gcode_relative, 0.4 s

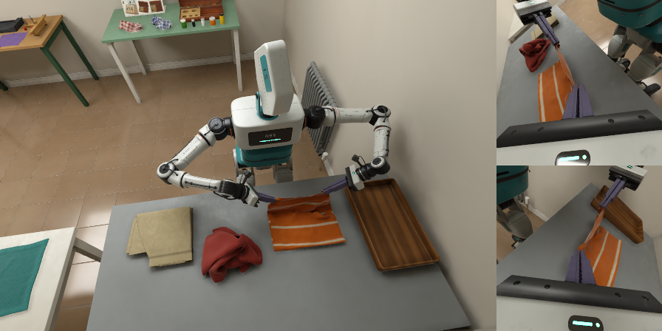R 374 -24 106, -1 76 -65, 88 32 36, 2. L 366 241 111, 0 -76 -65, -90 28 -32, 3. Base. Camera 886 -160 1143, -58 4 -82, 12 99 -4

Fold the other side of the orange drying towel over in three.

T1 G91 G1 X27.3 Y1.6 Z5.7 A1.3 B11.4 C-9.5 S5.6
T2 G91 G1 X30.4 Y1.7 Z5.7 A-1.9 B11.7 C9.3 S0.0
